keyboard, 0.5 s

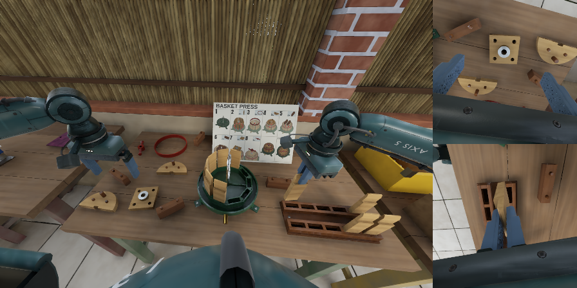R 258 361 268, 0 100 0, -7 0 100, 7. L -297 337 274, 0 100 0, -100 0 9, 110. Base. Camera 572, 0 64 77, 100 0 0

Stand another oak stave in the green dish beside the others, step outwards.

R> a144 f5 w3 q6 x7
